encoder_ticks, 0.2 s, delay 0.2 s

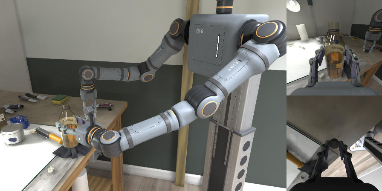R joints 17 35 81 33 -100 -88, 492 -434 969, 0 0 -100, -99 13 0, 28. L joints 42 -14 34 87 -59 76, 669 -141 1103, 34 -94 0, -94 -34 0, 57. Torso joints 873. Camera 812 612 1484, -49 -79 -36, -85 53 0
2242,2442,2970,2425,915,1052,28,2531,1888,2438,3036,1376,2908,57,873

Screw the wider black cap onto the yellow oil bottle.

2456,2314,2904,2279,776,760,0,2528,1888,2443,3034,1375,2911,45,873
